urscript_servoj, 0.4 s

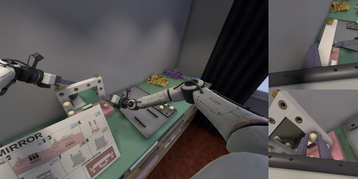R joints 80 38 -112 82 -45 -23 9, 715 -122 145, 86 47 -22, 14 -63 -77, 30. L joints 105 -18 129 35 105 64 -77, 765 29 287, 48 -63 -61, -79 -61 0, 0. Torso joints 398. Base. Head -30 33. Camera 147 -44 567, 73 -42 -55, -50 -87 0
servoj([1.3940, 0.6675, -1.9573, 1.4318, -0.7877, -0.4081, 0.1535]) # right
rq_move(196) # right
servoj([1.8308, -0.3216, 2.2494, 0.6049, 1.8263, 1.1169, -1.3437]) # left
rq_move(255) # left
set_torso([0.398])
set_base([0.000, 0.000, 0.0000])
set_head([-0.5236, 0.5769])

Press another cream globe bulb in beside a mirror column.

servoj([1.3836, 0.6517, -1.9411, 1.3963, -0.8065, -0.3875, 0.1704]) # right
rq_move(214) # right
servoj([1.8220, -0.3256, 2.2526, 0.6101, 1.8233, 1.1197, -1.3480]) # left
set_base([0.000, 0.000, 0.0003])
